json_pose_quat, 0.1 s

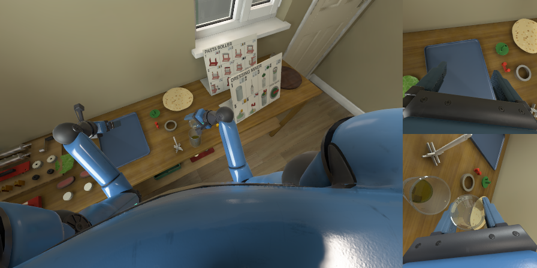R 495 -46 165, 45 59 -67, 39 55 74, 52. L 548 363 195, 64 -8 -77, -12 -99 0, 94. Base. Camera 93 -14 782, 45 -10 -89, -22 -98 0
{"right": {"position": [0.495, -0.046, 0.165], "rotation": [0.133, 0.284, 0.869, 0.383], "gripper": 0.052}, "left": {"position": [0.548, 0.363, 0.195], "rotation": [0.021, 0.938, -0.056, 0.342], "gripper": 0.094}, "base": [0.000, 0.000, 0.000]}

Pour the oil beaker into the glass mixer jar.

{"right": {"position": [0.495, -0.061, 0.163], "rotation": [0.046, 0.459, 0.822, 0.335], "gripper": 0.041}, "left": {"position": [0.548, 0.362, 0.195]}}
